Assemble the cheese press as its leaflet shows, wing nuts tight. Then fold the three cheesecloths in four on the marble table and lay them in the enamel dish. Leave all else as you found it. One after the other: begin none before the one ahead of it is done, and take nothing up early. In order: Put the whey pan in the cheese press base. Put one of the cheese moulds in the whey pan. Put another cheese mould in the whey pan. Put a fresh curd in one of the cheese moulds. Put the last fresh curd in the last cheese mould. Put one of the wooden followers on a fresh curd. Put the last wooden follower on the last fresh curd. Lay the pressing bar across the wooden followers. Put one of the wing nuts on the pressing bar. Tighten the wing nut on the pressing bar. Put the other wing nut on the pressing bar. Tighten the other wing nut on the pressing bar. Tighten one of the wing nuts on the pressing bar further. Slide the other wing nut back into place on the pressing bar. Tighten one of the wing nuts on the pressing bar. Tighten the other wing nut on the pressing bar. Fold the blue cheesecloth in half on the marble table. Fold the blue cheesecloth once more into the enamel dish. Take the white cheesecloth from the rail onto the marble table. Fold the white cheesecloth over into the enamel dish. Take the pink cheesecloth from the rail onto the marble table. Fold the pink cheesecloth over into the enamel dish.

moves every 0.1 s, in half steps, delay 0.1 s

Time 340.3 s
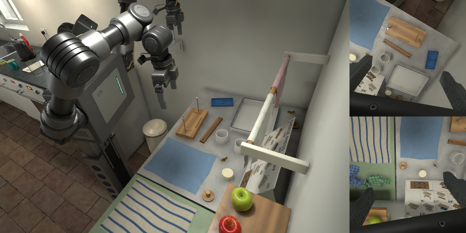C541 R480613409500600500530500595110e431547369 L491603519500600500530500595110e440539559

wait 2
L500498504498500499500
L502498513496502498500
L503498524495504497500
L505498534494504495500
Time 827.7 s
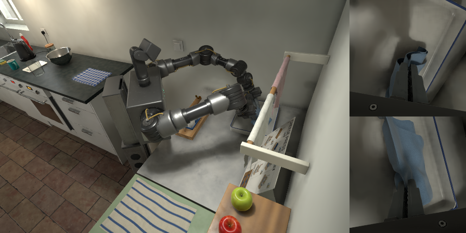C541 R593737494557581511575453453003e544645438 L607737521537587469580453464003e531660577

R470528514503498508500 L472526515505500507500
R470526514504498509500 L471526516504500509500
R473526513504498509500 L472526515504500509500
R474524511504498509500 L473526513504502509500
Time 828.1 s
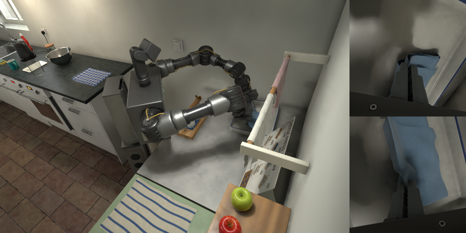C541 R588743497552584513578459453003e545648439 L601743524532590471583458462003e531661579

R476524512504498509500 L474524511504502509500
R478518511504498509500 L478518511504500509500
R482514509503498506500 L484514509503500506500
R488510505502500505500 L491508504502500505500
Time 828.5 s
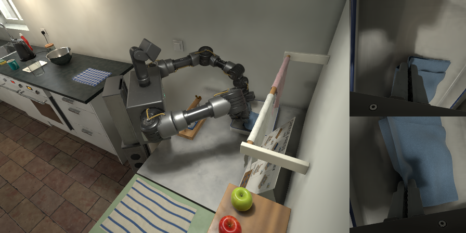C541 R582748500546587517581466453003e546651438 L596748527526593474585465461003e531663580

R492506503503500504500 L494506503503500504500
hold
R498502499
hold
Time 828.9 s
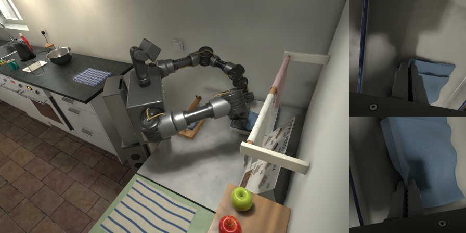C541 R581749501545588518582468453003e546652438 L595749528524594475586467460003e531663580

L500500500
hold
R500500500499500502509
hold
R500500500500500500510 L500500500500500500510
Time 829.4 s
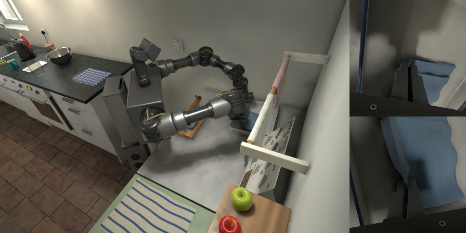C541 R581749501544588517582468453004e546652438 L595749527524594475586467460003e531663580

R500498500501500498507 L500498500500500500507
hold
R500498500500500500500
hold
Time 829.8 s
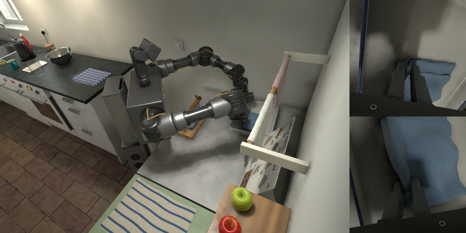C541 R581749501545588518582468453011e546652438 L595749528524594475586467460010e531663580

R500500500500500500497
hold
R500500500500500500504
hold
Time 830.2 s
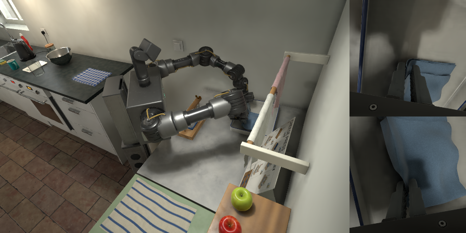C541 R581749501545588518582468453006e546652438 L595749527524594475586467460010e531663580

hold
hold
hold
R500498500500500500509 L497498501500500500509
R497496501 L497496501
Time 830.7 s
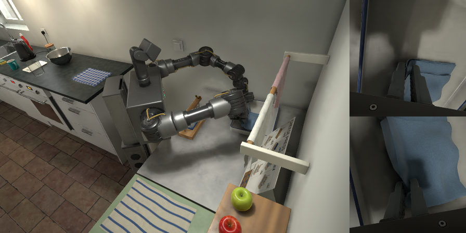C541 R581749501544588518582468453017e546652438 L595749527524594475586467460010e531663580

R495492502500500500504 L495492502500500500514
R491488504e497486505 L491488504
R487486507501500503500e496482507 L487484507501500503500
R482482509 L484482509
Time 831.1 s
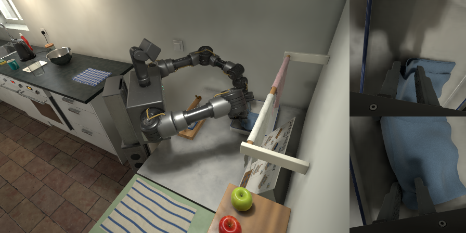C541 R580747501544588518582468453023e545650439 L593747528524594475586467460024e530661582

R483476507501500503507 L484478509501500503506
R486468504501500503500 L487472507501500503500
R491460500502498505508 L494460503502500505508e498462495
R495450493501498507500 L499450502503500506500e499458488
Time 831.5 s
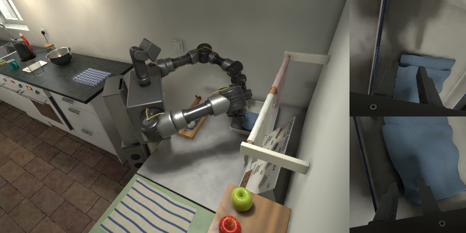C541 R577742503542589518583470453037e545645438 L591742530522594476586469460037e529657584

R498440487500498509508 L504438502505502507508e501452476
R500434487500500509500 L505434498504502509500
R503436486502500510506 L507434499504500509507
R502442488503498508500 L507442499503500506500
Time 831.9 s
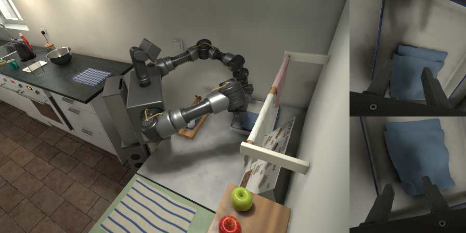C541 R577730500537591519585475453052e543636433 L591730530517596478587475458052e530648578

R503454490501498507503 L507454499503500506500
R501470494500500504500 L504470500
R501484498 L503484499
R501494498
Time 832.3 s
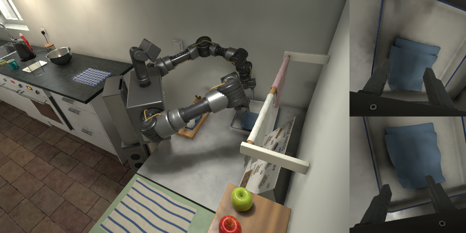C541 R577722498533592520586479454055e542633430 L593722530514597480588479458053e530644575

L500498500500500500503
hold
hold
hold
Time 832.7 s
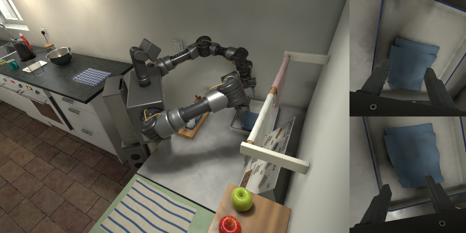C541 R577721498533592520586479454055e542632430 L593721530514597480588479458056e530643574

hold
R496496498502504501500 L498496499
R495490493501508503500 L495492497
R491482486503514504500 L492484494503498499500
R487474482503522504500 L489476492
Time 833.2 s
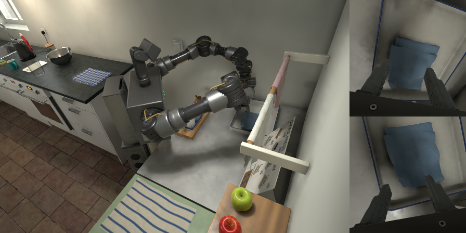C541 R577720498533592520585480451055e541632429 L592720530514597480588479458056e530643574

R481468476504528505500 L486468488505496498500
R478464473505532507500 L481466488505494498500
R477462470507534508500 L481464485505494498500
R479462471508534506503 L480462487504496500500
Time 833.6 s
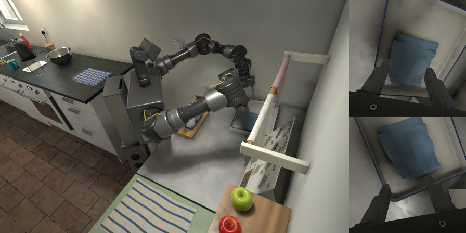C541 R573715493533593517576485437055e540628426 L590715528515597483589479460056e529639574

R479464471506534505500 L482464486504496500500
R479462471506534505500e485470481 L482464486504494497500
R479462471506534505500e483468480 L480464487505494498500
R478460473509534505500 L481462488504496500503e486460488
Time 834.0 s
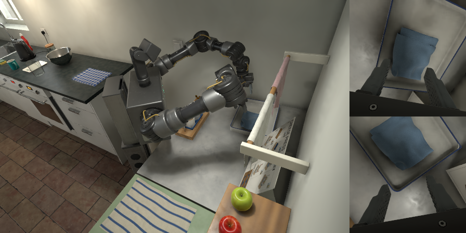C541 R569706487533594513556492418058e537621420 L585707524517598487591479463056e527632573

R478462473509534505500 L481464485504496500500
R479462471508534502500 L482464486505494498500e485460485
R481462472508534502500 L481464488e485462485
R480462474508534502500 L481462488504496500500e484462483
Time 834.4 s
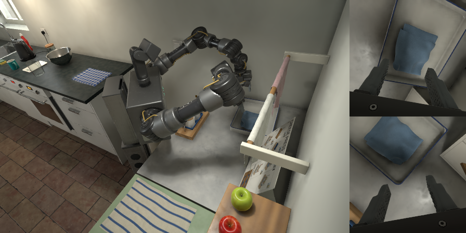C541 R565699482533594511538498408058e534617416 L582700522518598491592480465059e525626570

R479462471508534502500e473464479 L481464488504494500500e485466481
R481462472508534502500e466456480 L481462485505494498500e483462480
R481464472510532503500e469462477 L481464488505494498500e481466481
R484466474512532504500e476476472 L480464487505496498500e479462480
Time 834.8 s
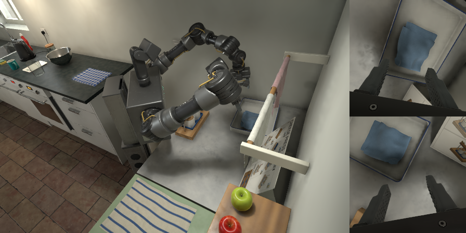C541 R561691475535593509512505401058e528608411 L578692519519598495593480468059e520617566

R489468474513530505500 L482466486504496497500e478462482
R491470475512530507500 L482466482500494496500e479466489
R491472475515530506500 L483468477497494492500e481474497
R492472477515530506500 L483468477497494489500
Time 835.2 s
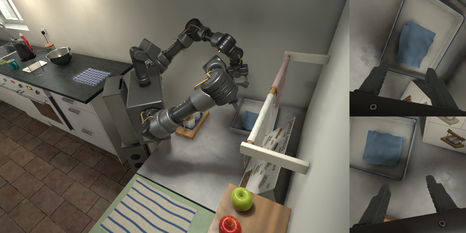C541 R558684470534594510490514401058e524606403 L574685516522598497593478472059e516610563

R492472476516530504500 L484468475497496489500
R494470477514530503500 L484470475495496488500
R494470477515532501500 L484470474495494488500
R494470477515530501500e472484467 L484470475496494486500
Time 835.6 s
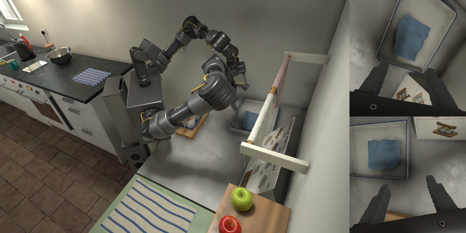C541 R557679466534593513472523407058e521606398 L571680512529596496592471475059e514607564

R494470477518530500500e462476464 L484470475496494486500
R492470476516530499500e466480466 L482470475496494486500
R493470474517532498500e472490467 L484468475496494486500
R495470475515532497500e474494468 L484470474498496487500
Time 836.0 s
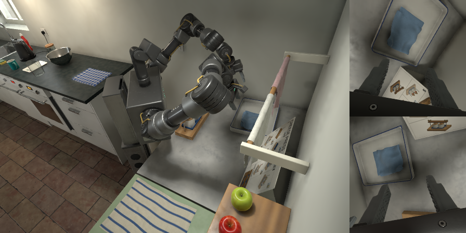C541 R555672461537591516451534420058e514602389 L568673506539592494590461481059e510602563

R497470476516532495500e476494469 L484470474498496487500
R497470476516532495500e476494474 L483468473498494487500
R495470475516532495500 L482468475496494486500
R495470475515532492500 L484470475496494486500
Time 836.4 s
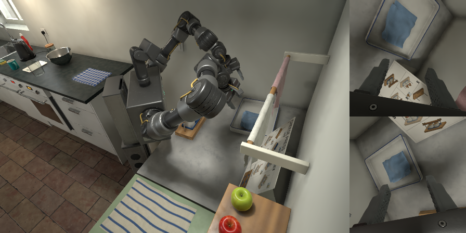C541 R555667455544588518436545438058e509601383 L565667501548588494586452485059e507598560

R495470475514532491500 L483470477496494486500e472472481
R498468474514534491500 L484468475498494487500e462462473
R496468473512532490500e463478489 L483468477498496487500e462466473
R496468473513534489500e453470495 L482468475499494486500e470474475
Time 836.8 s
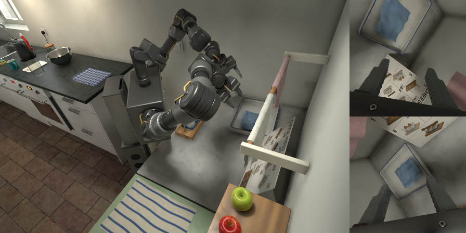C541 R554660450553584516427554459058e503598380 L561661496556583494582444489059e500592556

R494470472511534488500e455472499 L484470475499494486500
R496468473511534488500e466476500 L484468475498494487500
R497468471511532488500e471480503 L485468476498494487500
R499468472509532487500 L484468475499494486500
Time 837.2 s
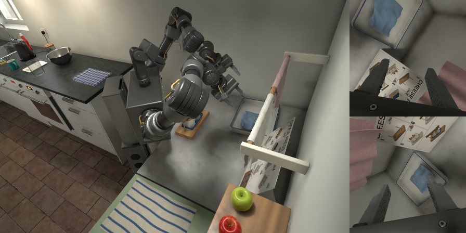C541 R553654445563578509425563481058e495593380 L558654491563577495577436493059e495588551

R496472473507530486500 L484472478498496487500
R496476478507528488500e468476517 L485476481498496490500
R497482485505520491500e467476516 L490482488499496493500
R498488490502512496500e472480515 L495488493500498496500
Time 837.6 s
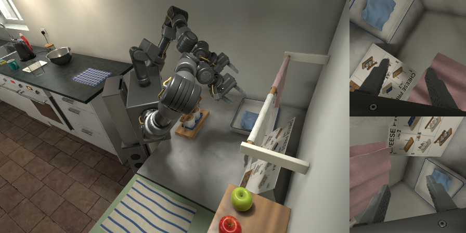C541 R553649439570571500429570500058e489588382 L555649487570572497572430497059e491586546

R500494496501506498500 L499494497499500497500
hold
hold
hold
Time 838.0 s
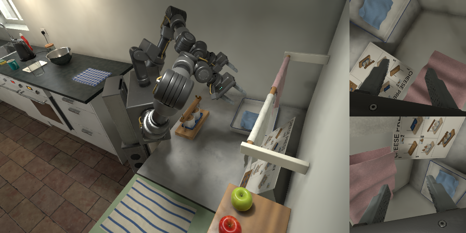C541 R553648439571570497430571503058e488587383 L554648486571571497570429497059e491586546

hold
R498496499 L497496501
R498488499e500488500 L498488499e498486499
R500474500e500472500 L500474500e499472497
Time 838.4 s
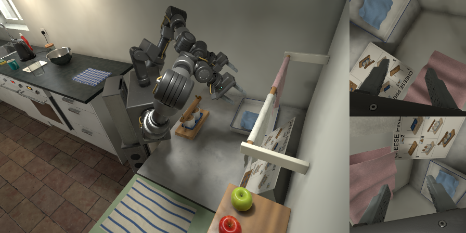C541 R552647438571571497430571503058e487586383 L554647486571571497571429497059e491585546

R499460502e502458501 L500460500e499458497
R499450502e497454501 L499450502e498454499
R500442500e496452500 L499442502e496452500
R500448500e498454499 L499446502e498454499
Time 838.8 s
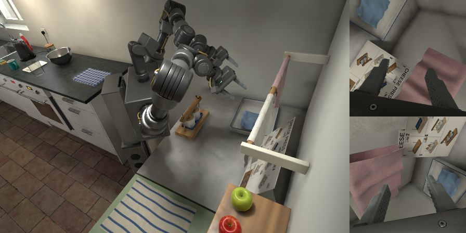C541 R553637439571571497430571503058e487578383 L554637486571571497570429497059e490576546

R500450500e498454499 L500450500e498454499
R500458500e502456501 L500458500e501456498
R500458500e500456500 L500458500e501456498
R500458500e502456501 L500458500e501456498
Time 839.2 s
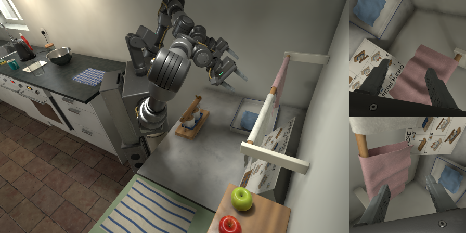C541 R553628439571571497430571503058e487569383 L554628486571571497570429497059e490567546

R500454500e500456500 L500454500e501456498
R500454500e500454500 L500454500e501456498
R497454501e500454500 L500454500e500456500
R499456502e500454500 L500456500e501456498
